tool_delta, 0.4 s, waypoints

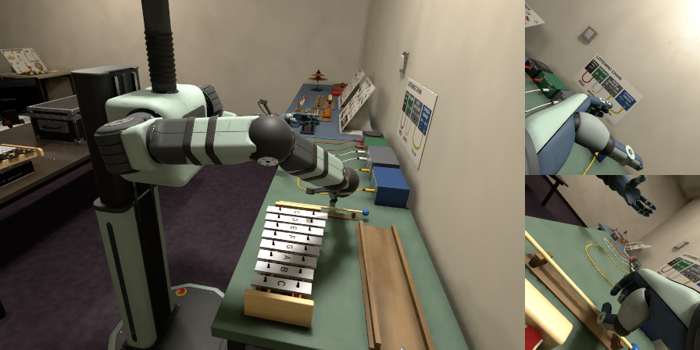R 228 477 837, 4 96 29, 19 -29 94, 8, tips 14 25 91, 15 54 91, 5 36 62, -8 34 55. L 160 280 1061, 52 -15 -84, -84 4 -54, 81, tips 13 10 103, 18 -89 104, 3 -89 105, -11 -90 102. Base. Camera 528, 1 43 91, 100 -2 0

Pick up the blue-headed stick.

R491488527500500500501t500500500i499500500m500500500r500499500 L500500500 B500500500
